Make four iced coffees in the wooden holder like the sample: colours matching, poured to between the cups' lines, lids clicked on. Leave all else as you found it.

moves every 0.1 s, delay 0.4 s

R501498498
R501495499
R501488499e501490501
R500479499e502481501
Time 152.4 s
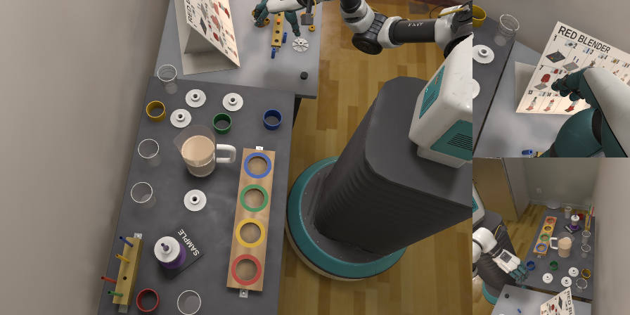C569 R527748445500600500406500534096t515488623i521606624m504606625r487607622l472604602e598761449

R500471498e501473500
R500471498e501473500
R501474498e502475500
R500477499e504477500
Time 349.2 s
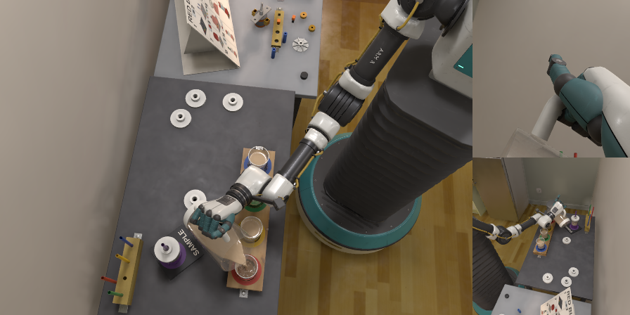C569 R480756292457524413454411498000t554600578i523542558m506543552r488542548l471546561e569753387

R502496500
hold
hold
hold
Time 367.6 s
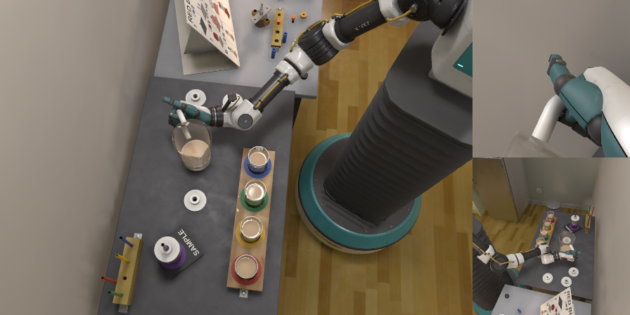C569 R448777382432479429428496570000t554600578i522541557m506543552r488542548l471546561e558752434

R501505502498500499500
R501504502498500499500
R501503501
R501502501499500500500i501501498m500501499l500500499
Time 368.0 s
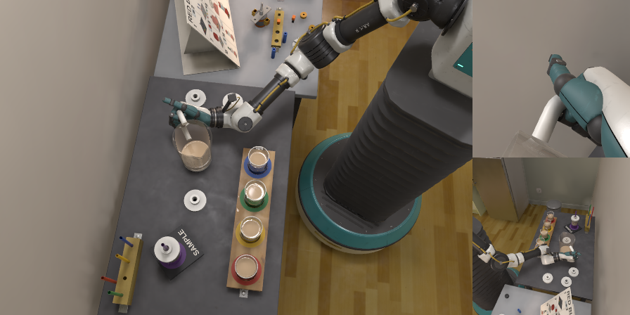C569 R448779382433478430428498570000t554600578i522541557m506543552r488542548l471546561e558752432

Rt503499500i500502509m500498512r500497512l500500505
Rt506498501i500511533m499507538r500504536l499509522
Rt508497501i500534545m499535556r499530554l498519528
Rt507497501i502536537m500539546r499538545l497521523
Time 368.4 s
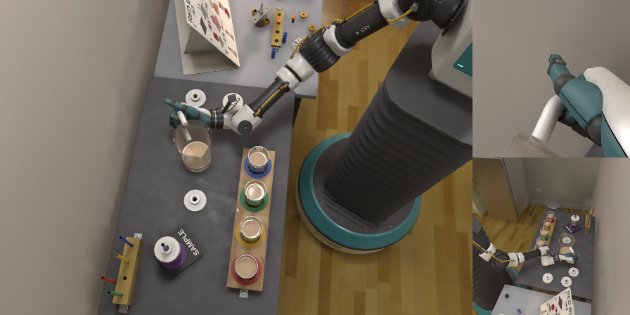C569 R448781383433477430428499569000t554600578i522542557m506543552r488542548l471546561e558753429

Rt506498501i503527517m500533523r499531523
Ri500512504m500513506r499513506l499507503
Ri500506501m500508501r500507501
hold
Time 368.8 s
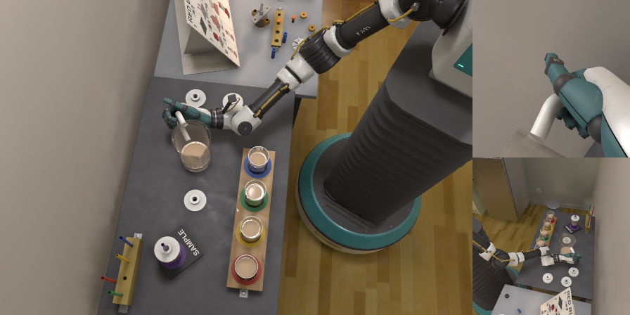C569 R448782383433476430428499569000t560598579i523558596m505556599r488552593l470557586e558753428

Rm500504500l500501500
hold
hold
R502498501
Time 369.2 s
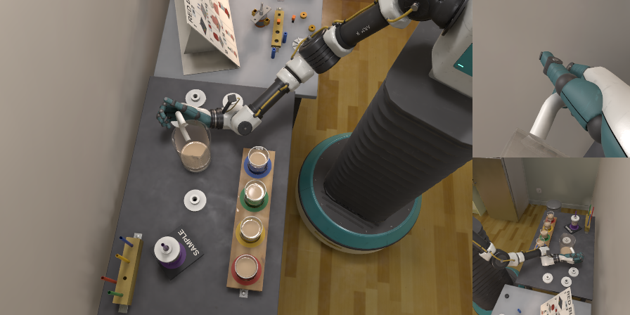C569 R448782383433476430428499569000t565596580i523579605m505581611r487576606l468568591e558753428

R503498504
R505499508
R507498511500501500500
R509492513
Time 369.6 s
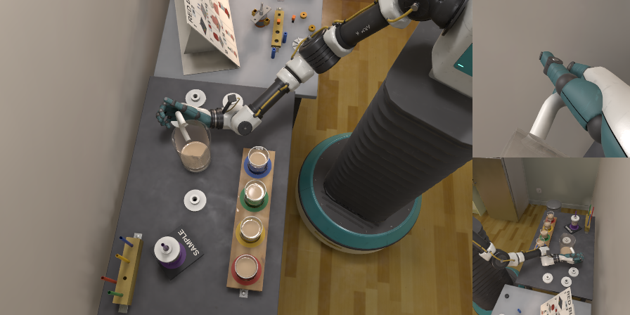C569 R448782383433476430428499569000t565596580i523581605m505584611r487579606l468569591e558753428

R510484514
R511477516500499500500
R511474517501498499500
R508474515504494497500
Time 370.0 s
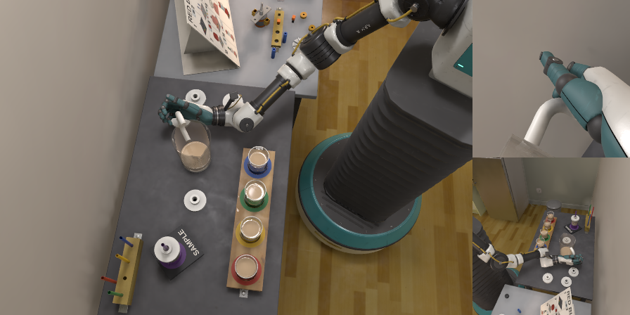C569 R450782386432476431429499570000t565596580i523581605m505584611r487579606l468569591e559753431

R503475512506489495500
R495479506508485494500
R489483500510484493500
R487486493511484493500
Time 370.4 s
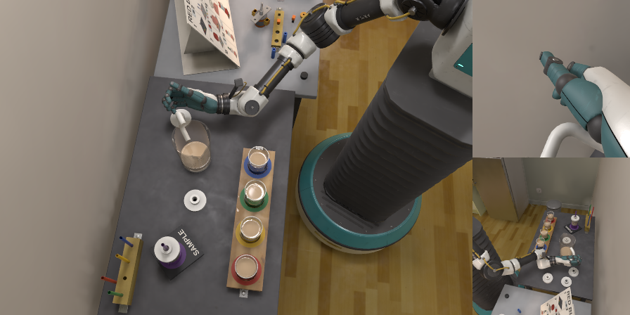C569 R453774393433478430428500569000t565596580i523581605m505584611r487579606l468569591e559749446

R489486487512483493500
R495486479512483494500
R501485474511483495500
R509484471511483496500
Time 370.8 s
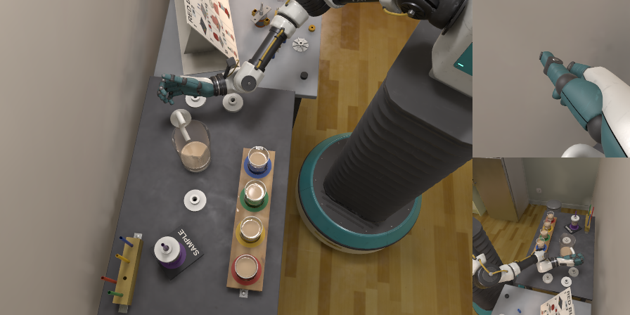C569 R451768395446492416416499554000t565596580i523581605m505584611r487579606l468569591e552733462

R513484471511482496500
R515485471511482497500
R514488474510483498500
R510492480508487499500
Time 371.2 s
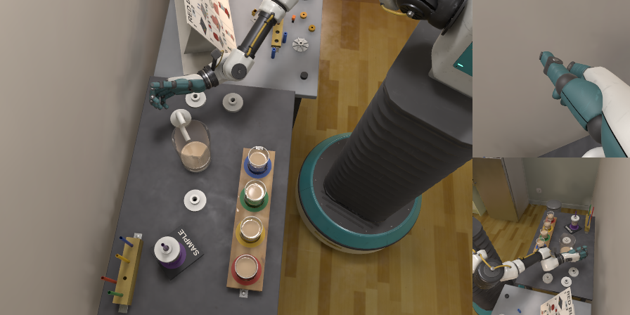C569 R450764388463507407407500537000t565596580i523581605m505584611r487579606l468569591e544721465

R506497488506492499500
R503499494503496500500
hold
hold
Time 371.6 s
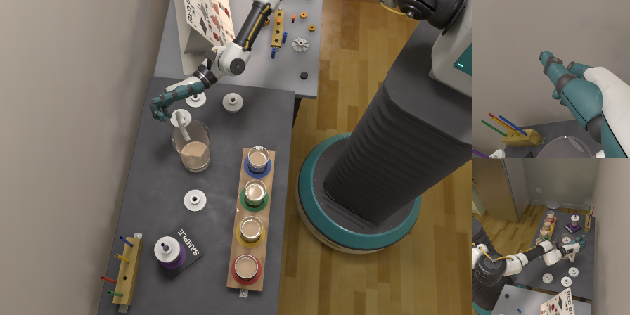C569 R456760377487521403401500514000t565596580i523581605m505584611r487579606l468569591e538709465

hold
hold
R502498498
R502497497
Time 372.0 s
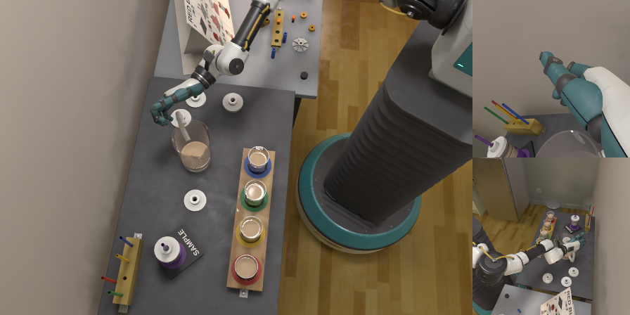C569 R457760374494526404400500506000t565596580i523581605m505584611r487579606l468569591e538709464

hold
R501497497
hold
hold
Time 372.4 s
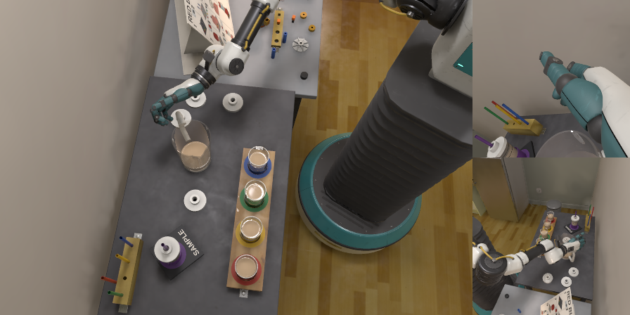C569 R457760374494526404400500506000t565596580i523581605m505584611r487579606l468569591e538709464

hold
Rt503497501i500502501m500501500
Rt516477512i499513506m500507502r500503502
Rt515442529i499531508m499520503r500512504l501509506
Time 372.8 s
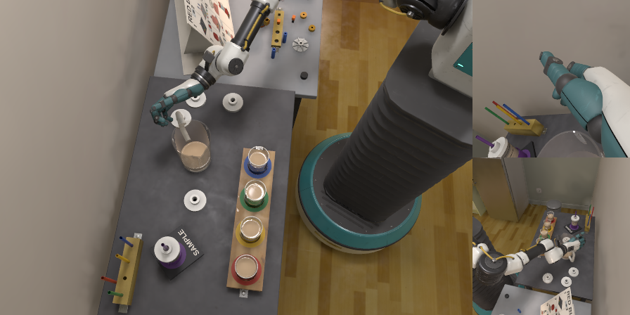C569 R457760373494526404400500506000t565596580i523581605m505584611r487579606l468569591e538709464

Rt490409536i498540502m499531502r500533505l501530508
Rt448396521i498535496m499534496r501538502l502546500
Rt441420501m500526494r500537495l501544488
Rt454458491m500516494r500522493
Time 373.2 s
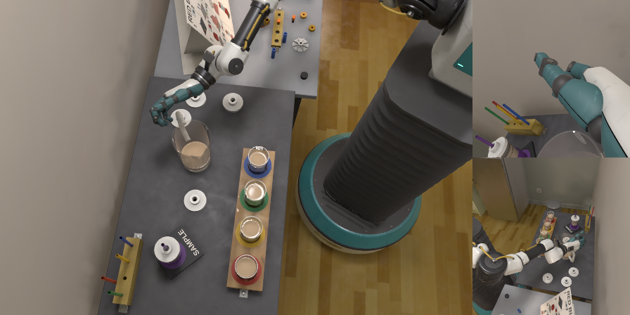C569 R457760373494526404400500506000t574585585i523588609m505588612r487580607l468569591e538709464

Rt478481489r500512494
Rt493492495i500501499m500503499l501504495
Rt501495497l500504495
hold
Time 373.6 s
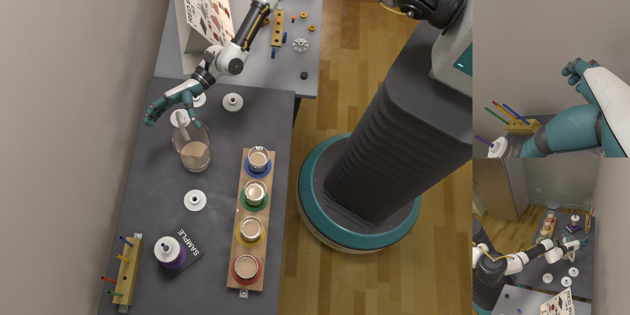C569 R457760373494526404400500506096t530475614i521628608m504625610r488624608l469619591e538709464

Rt497500499
Rt496500499
R502497496502498501500
R502497492504496502500
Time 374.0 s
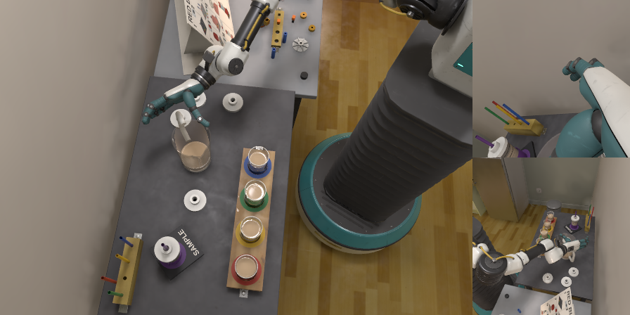C569 R457760374494526404400500506096t518463607i521630607m504630608r488631604l470623586e538709464

R503496487507493503500
R503495484510490505500
R504494482513487507500
R504495481516485508500
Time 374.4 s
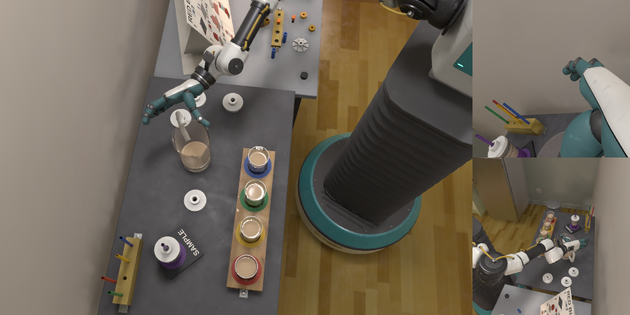C569 R457760373495528404400499505096t515464606i521630607m504630608r488631604l470624585e538709464

R504495482518484508500
R504495485519483509500
R504494488518483509500
R504494492518483509500
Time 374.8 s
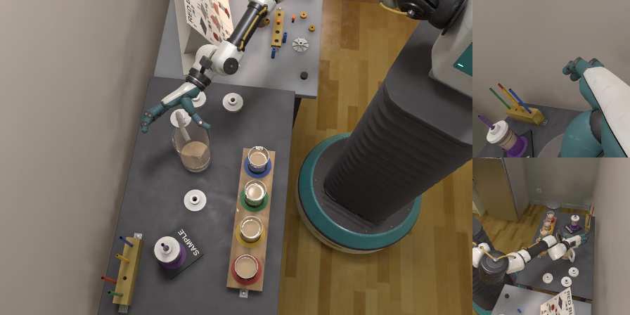C569 R458759368507541409401493490096t515464606i521630607m504630608r488631604l470624585e537710462

R503495496517485508500
R502495499516487508500
R502495501513489506500
R502496502510491505500
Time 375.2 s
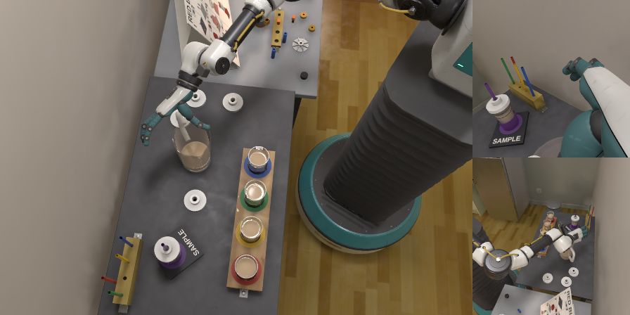C569 R460759363520563425407487465096t515464606i521630607m504630608r488631604l470624585e535714458

R502497502507494503500
R501497501
hold
hold
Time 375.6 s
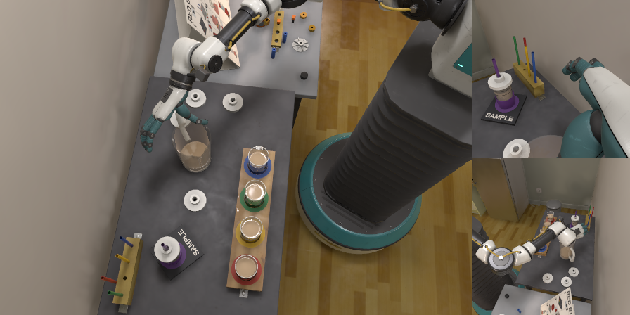C569 R460758364524578443416487447096t515464606i521630607m504630608r488631604l470624585e534715453

R502499500
hold
R502498500501500500500t500503503i500495504m500495504r500495504l502495506
R502499500502498501500t500505505i500495505r500495505
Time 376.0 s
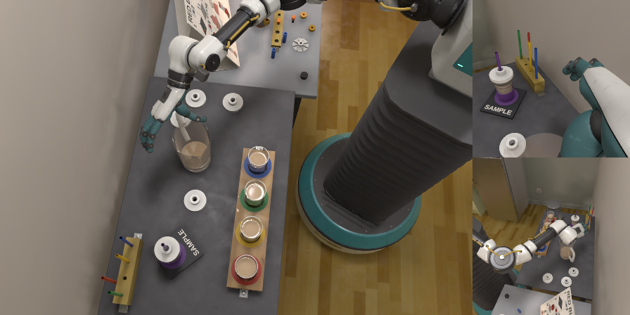C569 R460758364525581447418488443096t515464606i521630607m504630608r488631604l470624585e533715452

R503500500504496502500m500496504r500495504l502495505
R505502501507493504500t500503504i500496504m500496504r500495504l501498502
R506503502510490505500t500503503i500496504m500496504r500496503
R507504503511488507500t500503502i500496503r500497503
